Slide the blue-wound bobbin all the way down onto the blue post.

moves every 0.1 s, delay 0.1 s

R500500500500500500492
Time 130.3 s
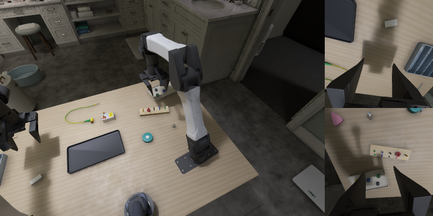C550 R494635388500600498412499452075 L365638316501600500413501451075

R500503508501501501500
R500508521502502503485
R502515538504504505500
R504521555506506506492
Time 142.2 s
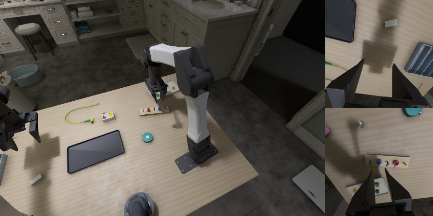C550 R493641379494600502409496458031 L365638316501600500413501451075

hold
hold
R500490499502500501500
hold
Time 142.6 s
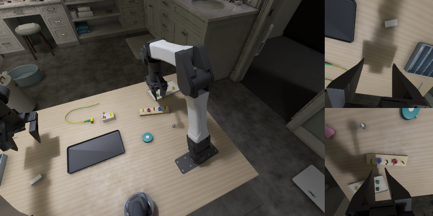C550 R494638379495600501409496458031 L365638316501600500413501451075

hold
hold
hold
hold
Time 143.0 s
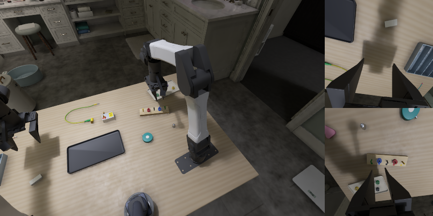C550 R493638378495600501409496458031 L365638316501600500413501451075

hold
hold
hold
hold
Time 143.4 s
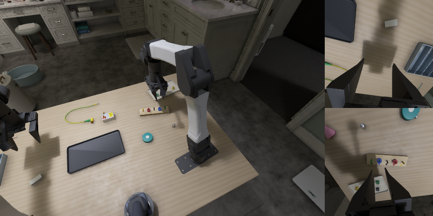C550 R493638378495600501409496458031 L365638316501600500413501451075

done
